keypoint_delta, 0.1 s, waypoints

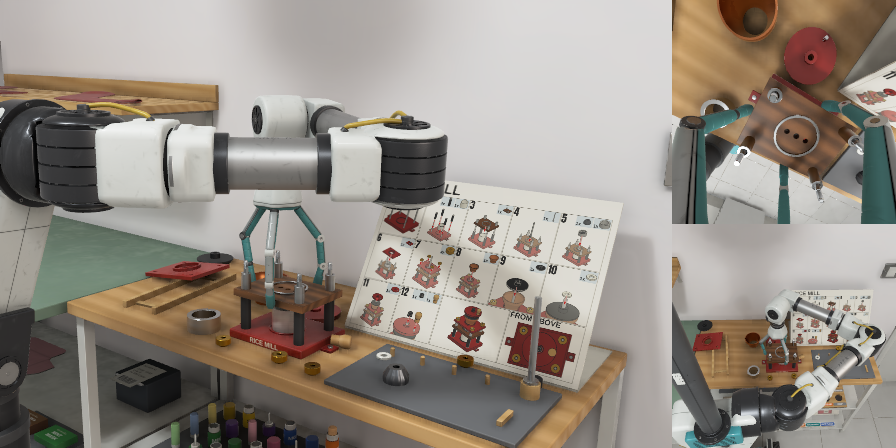R -91 386 1177, 1 100 0, 81 -1 -58, 120, tips 0 -59 200, 61 35 200, -61 35 200. Base. Camera 471, 1 22 97, 100 -2 0

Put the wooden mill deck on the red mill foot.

R500502500497501503504500497t500499500i500500500m500501500 B500500500
